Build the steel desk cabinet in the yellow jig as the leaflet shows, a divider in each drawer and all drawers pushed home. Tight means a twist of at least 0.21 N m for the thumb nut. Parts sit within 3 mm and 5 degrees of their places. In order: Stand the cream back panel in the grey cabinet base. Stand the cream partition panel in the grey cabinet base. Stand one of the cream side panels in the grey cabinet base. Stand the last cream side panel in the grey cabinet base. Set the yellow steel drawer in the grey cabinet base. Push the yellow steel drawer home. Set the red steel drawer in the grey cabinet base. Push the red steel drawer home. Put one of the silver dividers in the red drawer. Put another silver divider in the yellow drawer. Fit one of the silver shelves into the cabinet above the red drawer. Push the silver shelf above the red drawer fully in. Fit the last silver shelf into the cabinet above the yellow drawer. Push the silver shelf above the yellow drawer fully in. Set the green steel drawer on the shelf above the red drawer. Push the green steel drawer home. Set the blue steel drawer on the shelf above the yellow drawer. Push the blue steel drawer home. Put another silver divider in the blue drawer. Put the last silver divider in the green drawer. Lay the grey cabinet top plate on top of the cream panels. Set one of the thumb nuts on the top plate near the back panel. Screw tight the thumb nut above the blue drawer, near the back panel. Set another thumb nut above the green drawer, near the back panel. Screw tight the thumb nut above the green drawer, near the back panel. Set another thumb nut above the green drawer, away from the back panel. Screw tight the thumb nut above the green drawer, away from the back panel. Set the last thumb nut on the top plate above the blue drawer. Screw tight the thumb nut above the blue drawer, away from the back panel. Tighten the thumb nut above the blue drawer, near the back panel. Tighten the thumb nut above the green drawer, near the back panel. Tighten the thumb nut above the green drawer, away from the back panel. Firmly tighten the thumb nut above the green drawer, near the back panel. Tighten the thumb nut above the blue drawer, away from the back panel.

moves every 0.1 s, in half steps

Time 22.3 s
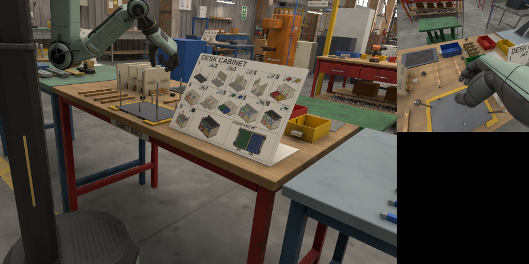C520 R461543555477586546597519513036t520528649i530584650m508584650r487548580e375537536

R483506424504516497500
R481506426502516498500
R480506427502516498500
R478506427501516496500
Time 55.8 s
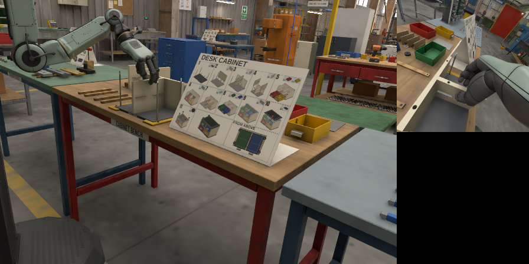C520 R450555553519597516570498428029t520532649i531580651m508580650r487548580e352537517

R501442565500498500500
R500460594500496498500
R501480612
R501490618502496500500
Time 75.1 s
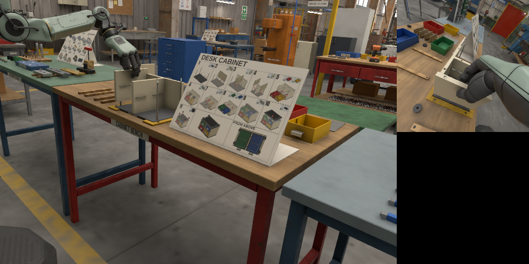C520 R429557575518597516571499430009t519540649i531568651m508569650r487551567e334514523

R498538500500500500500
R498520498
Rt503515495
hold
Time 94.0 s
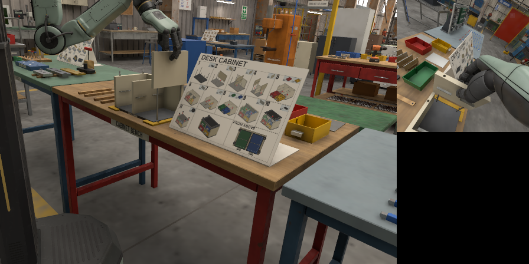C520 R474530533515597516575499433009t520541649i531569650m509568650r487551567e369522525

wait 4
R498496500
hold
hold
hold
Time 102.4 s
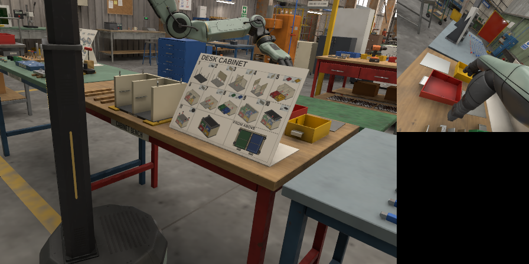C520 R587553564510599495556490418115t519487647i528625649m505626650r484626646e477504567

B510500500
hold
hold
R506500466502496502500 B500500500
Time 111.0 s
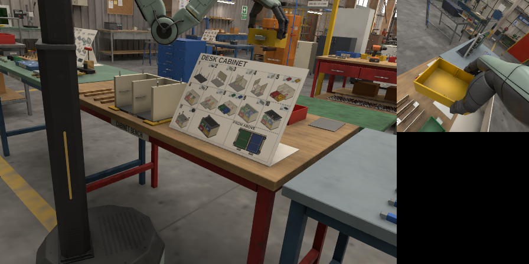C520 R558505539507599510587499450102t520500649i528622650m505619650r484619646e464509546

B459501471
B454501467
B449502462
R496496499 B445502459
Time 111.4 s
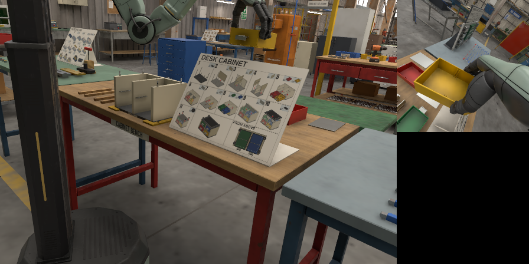C520 R538505515508599510581499441102t520500649i528622650m505619650r484619646e445509531

B442502458
B440502457
B438503455
B437503454
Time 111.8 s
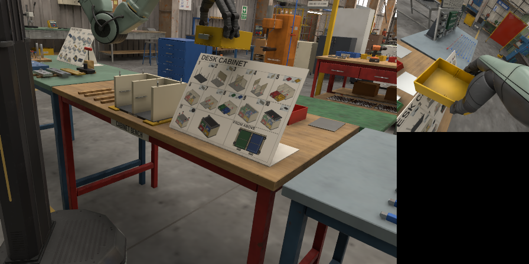C520 R508505486509599509572499431102t520500649i528622650m505619650r484619646e419509516

B438503456
B440503457
B441503457
B443502460
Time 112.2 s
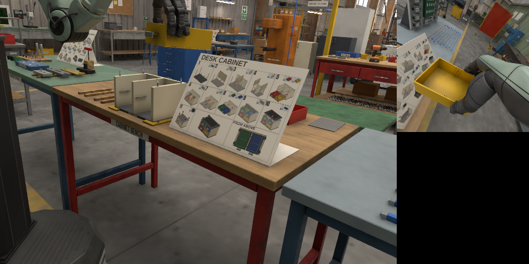C520 R473505462511599507562499421102t519500649i528622650m505619650r484619646e389509504

B447502463
B451502464
B456502468
B462501473
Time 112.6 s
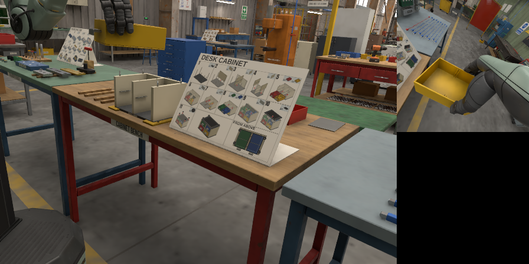C520 R443505446511599506553499415102t519500649i528622650m505619650r484619646e364509497

B468501478
Ri498480504m502484500r501491501 B474501481
R505500503 B481501486
B488501492
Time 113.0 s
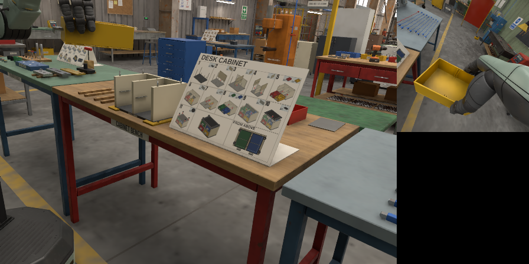C520 R426505440512599505547499412102t519500649i528623650m505619650r484619646e351509495

hold
hold
hold
hold
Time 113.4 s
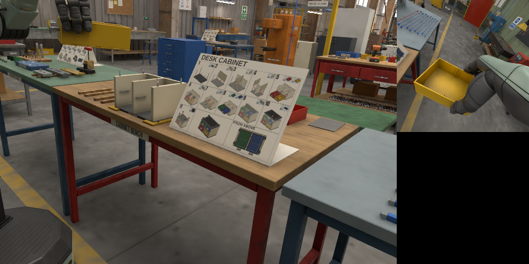C520 R426505440512599505547499412102t519500649i528623650m505619650r484619646e350509495

hold
hold
hold
hold
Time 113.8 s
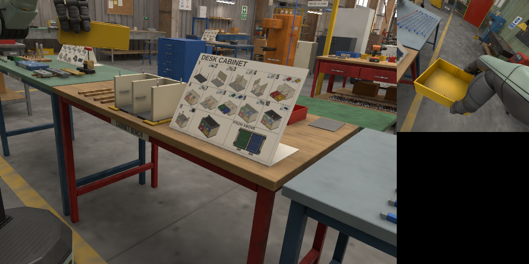C520 R425505439512599505547499412102t519500649i528623650m505619650r484619646e350509495

hold
hold
R496520521500496500500 B500500500
R494542544500494500500
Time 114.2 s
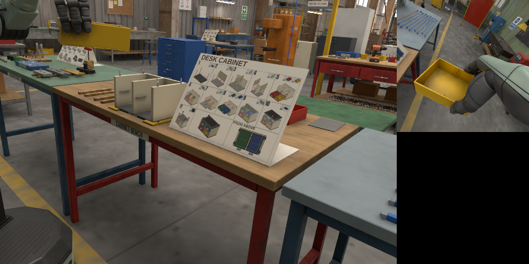C520 R425507441511599505548499412102t519500649i528623650m505619650r484619646e348510496

R496560562500492500500
R496568572500490500500
R495574576500488500500
R494576574500488500500
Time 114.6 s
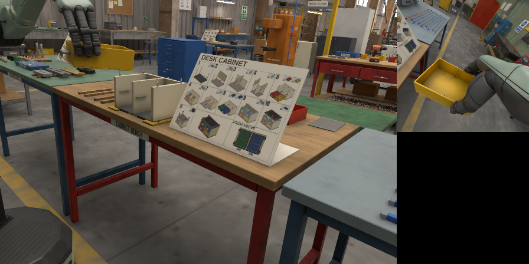C520 R424522456510599506554499416102t519500649i528623650m505619650r484619646e337517507

R492576575500488500500i497480504
R493576577500488500500
R493574577502488500500
R492574575502488498500
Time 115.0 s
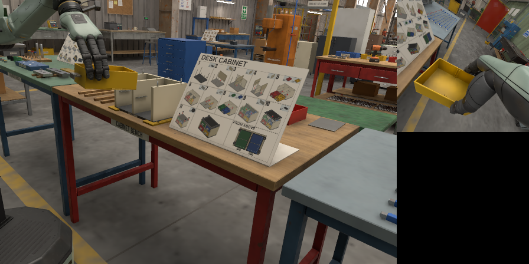C520 R423540473509599506562499422102t519500649i527623650m505619650r484619646e323521517

R492576575502488498500
R494576574502486500500
R496576574502486500500
R500576573502488498500
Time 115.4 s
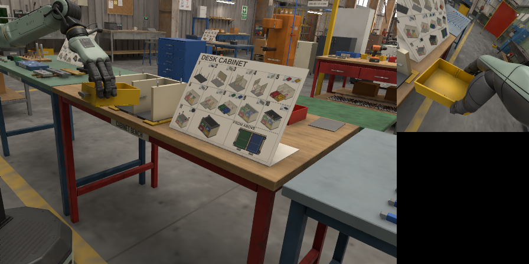C520 R422557490508599507570499428102t519500649i527623650m505619650r484619646e311522522

R508572570502490498500
R516566560502492498500
R519552545
R520536531
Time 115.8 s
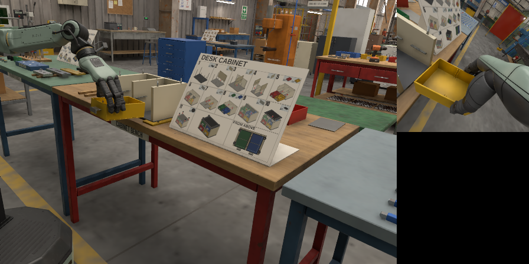C520 R425572503509599508574499432102t519500649i527623650m505619650r484619646e309522522

R513516514
R505502503i499481504
hold
hold
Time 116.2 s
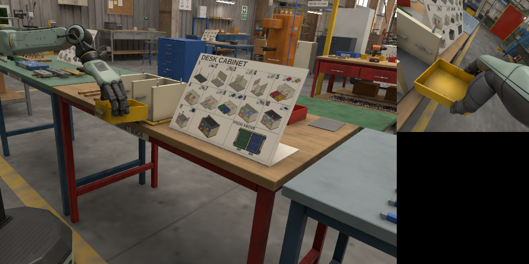C520 R427574505509599508574499432102t519500649i527623650m505619650r484619646e310522522

hold
hold
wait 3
R498500498
hold
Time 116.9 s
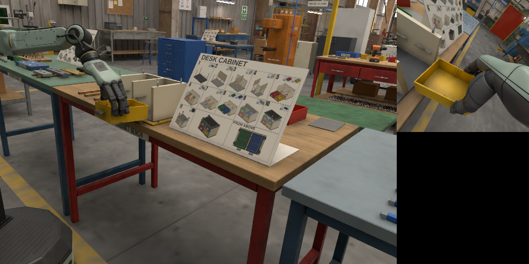C520 R427574505509599508574499432102t519500649i527623650m505619650r484619646e310522522

hold
hold
R498496502503500495500
R496496503506498491500
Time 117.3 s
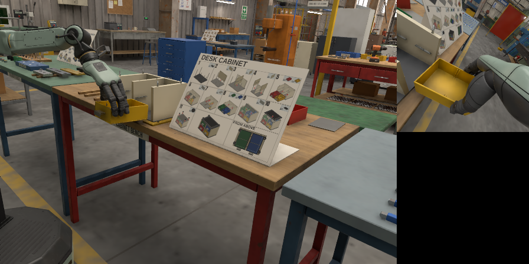C520 R426574505511599510574498432102t519500649i527623650m505619650r484619646e309522522

R496498501506498491500
R496498501506500491500m501484500r502490502
R498496502
hold
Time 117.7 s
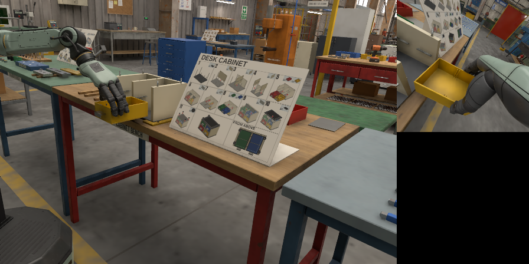C520 R426574506516598513574497433102t519500649i527623650m505619650r484619646e306522522

Ri498482504r501492501
hold
hold
hold
hold
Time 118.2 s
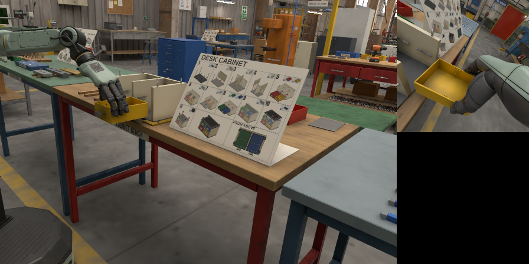C520 R426574506516598513574497433102t519500649i527624650m505619650r484619646e306522522

R500500500
R502504502
R503506504500498498500
R503504504
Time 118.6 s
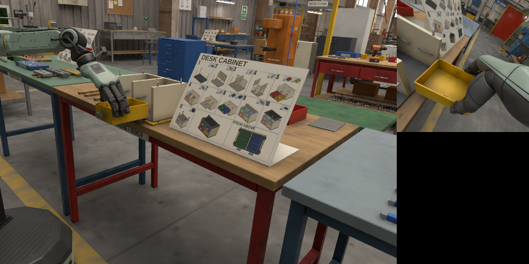C520 R427575506517598513574496433102t519500649i527624650m505619650r484619646e306522522

R501504504
R503504504
R503506504
R503506504
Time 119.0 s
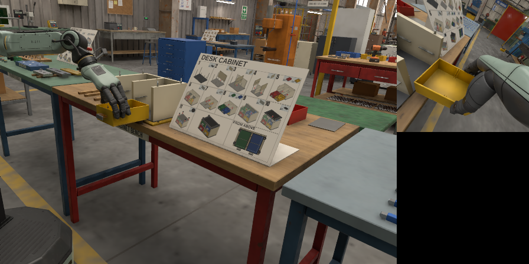C520 R427577507517598513574496433102t519500649i527624650m505619650r484619646e306522522

R503504504
R505500507
R508498509
R508498509
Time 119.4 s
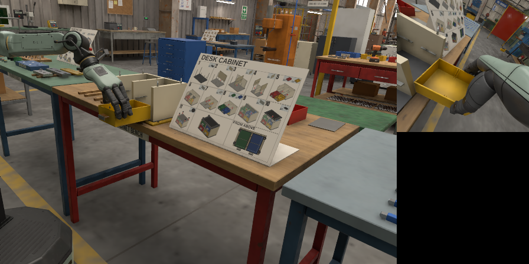C520 R429577508517598513574496433102t519500649i527624650m505619650r484619646e307522522

R505498505
hold
hold
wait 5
R513500516
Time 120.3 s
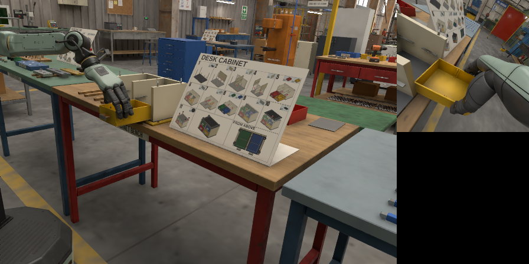C520 R429577509517598513574496433102t519500649i527624650m505619650r484619646e308522522

R529502531500502498500
R536502540
R537500542
R537498542
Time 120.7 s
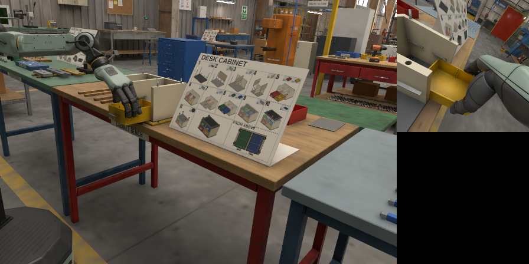C520 R436578517517598512574495433102t519500649i527623650m505619650r484619646e315522523

R534498540
R529500533
R523502526
R513500514
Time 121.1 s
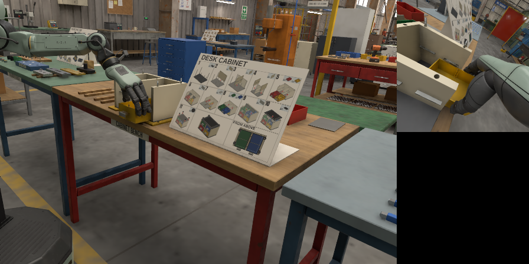C520 R443579524517598512574495433102t519500649i527624650m505619650r484619646e323521524

hold
hold
R500500500t501535499i499487503m501488500r501494501
R500500500t500512501i500496501m500496500r500498500
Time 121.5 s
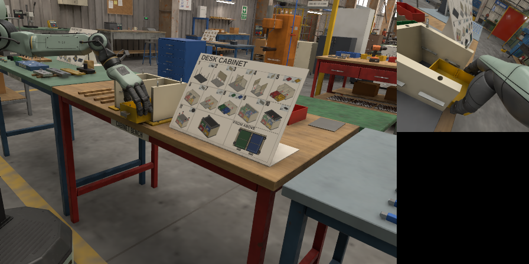C520 R444579525518598513574495433103t519500649i527624649m505619650r484619646e323521524

Rt500499500i500499500m500501500r500501500
Ri500501500
Rt500501500m500502500r500502500
Rm500502500r500502500
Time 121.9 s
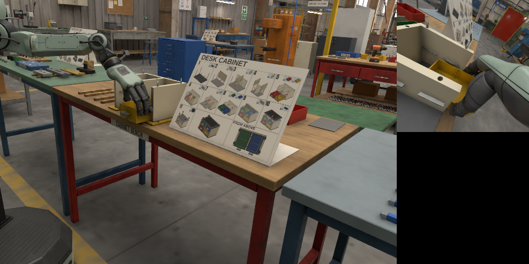C520 R444579525518598512574495433107t519496648i527624650m505619650r484619646e323521524

Rt500499500m500503500r500503500
Rt501494500i500501500m500504500r500504500
Rt501489499m500504500r500504500
Rt501492499r500503499
hold
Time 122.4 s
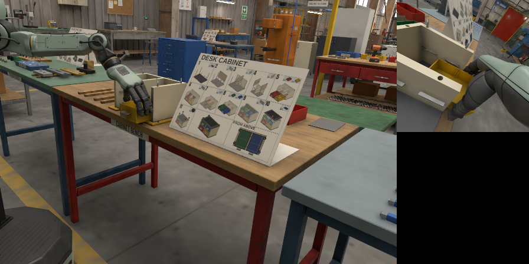C520 R444579525518598513574495433115t520486647i527625649m505625650r484625646e323521524

Rt500501500
Rr500501500
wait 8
R479500478
R458500453
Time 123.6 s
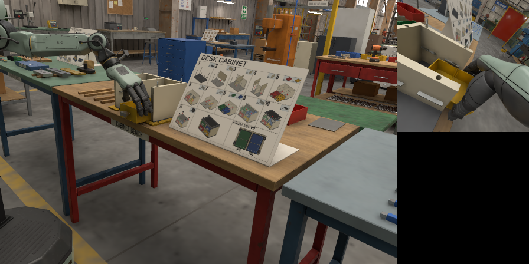C520 R442579523517598512574495433115t520487647i527625649m505625650r484627645e321521524

R445500439
R450500432504504499500
R483502426516514499500
R522502426524524497500
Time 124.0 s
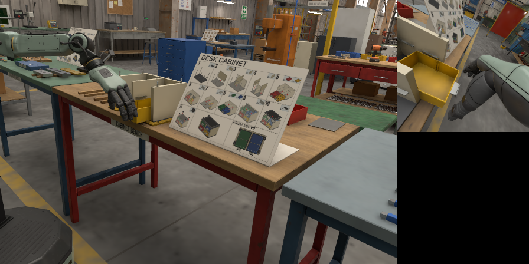C520 R433579508519597518571499429115t520487647i527625649m505625650r484627645e312522522

R543502447524526495500
R548500472517520495500
R539500501509512496500
R529498523
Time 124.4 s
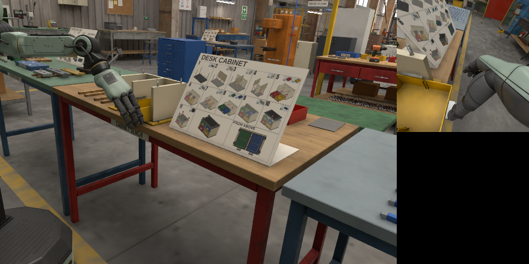C520 R443579502525593528559508420115t520487647i527625649m505625650r484627645e322521520

R527498533
R531498535
R531500535
R531500535
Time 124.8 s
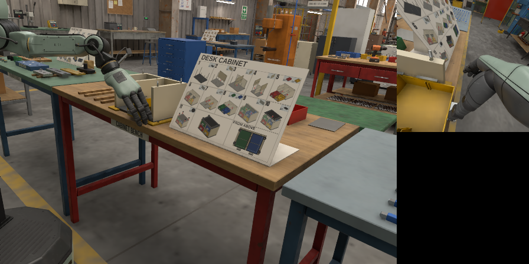C520 R449579509526593528559508420115t519487647i527625649m505625650r484627645e327520521

R526500528
R518500521t501499500
R511498512
hold
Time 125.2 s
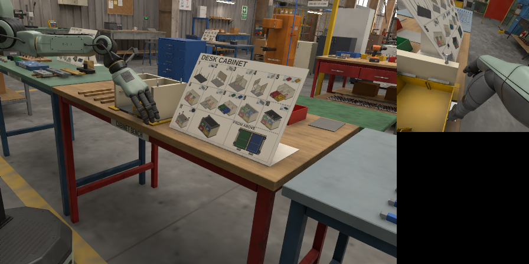C520 R454579514526593528559508420115t519487647i527625649m505625650r484627645e332519522

R500500500t502500499
hold
Rt502501499
Rt501502500
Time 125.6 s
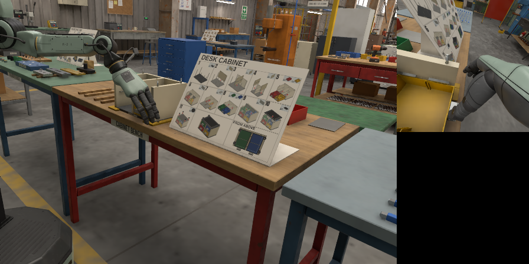C520 R454579514526593528559508420115t520488646i527625649m505625650r484627645e332519522

Rt501503501
Rt501504501
Rt502503501
hold
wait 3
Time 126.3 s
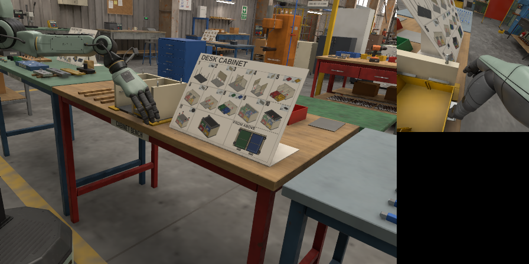C520 R454579514526593528559508420115t521492647i527625649m505625650r484627645e332519522

hold
Rt501501500
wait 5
Rt500500501
hold
hold
hold
Rt500501500
Rt500500499
